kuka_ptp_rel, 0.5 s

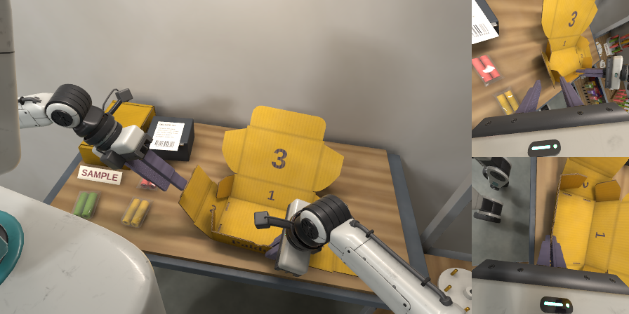R joints 65 69 -78 124 76 -65 -43, 413 -218 844, 21 28 -94, 96 9 25, 3. L joints 66 46 -67 123 78 -65 69, 427 30 946, 22 -58 -78, -12 -81 57, 50. Torso joints 342. Base. Camera 22 -256 1517, 67 23 -71, 36 -93 4

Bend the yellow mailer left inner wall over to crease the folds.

R: PTP_REL {A1 2.48, A2 -15.54, A3 -3.01, A4 1.86, A5 -9.63, A6 -6.65, A7 21.34}
R: GRIP(0.0)
L: PTP_REL {A1 8.79, A2 -3.87, A3 -0.56, A4 -3.70, A5 7.89, A6 -11.66, A7 -33.99}
L: GRIP(66.1)
SET_torso({t1 -1.3})
